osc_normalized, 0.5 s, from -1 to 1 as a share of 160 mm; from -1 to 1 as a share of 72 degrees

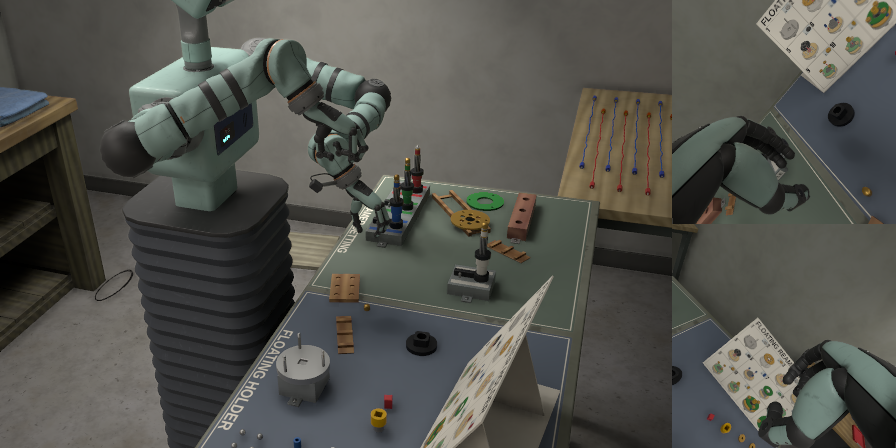R 457 -335 1392, 0 0 -100, 100 0 0, 14, tips 14 21 91, 14 58 92, 5 36 62. L 413 -58 1099, -1 0 -100, -100 5 1, 29, tips 13 -19 104, 20 -60 105, 5 -60 106. Base. Camera 888 -1475 1952, -32 81 -49, 94 35 -3

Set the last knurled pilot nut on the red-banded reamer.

[0.000, 0.002, 0.000, 0.000, 0.000, 0.000, 0.64, 0.000, 0.000, 0.000, 0.000, 0.000, 0.000, 0.000, 0.000, 0.000, 0.014, -0.109, -0.660, 0.003, 0.001, 0.063, 0.27, 0.000, 0.000, 0.000, 0.000, 0.000, 0.000, 0.000, 0.000, 0.000, 0.000, 0.000, 0.000]
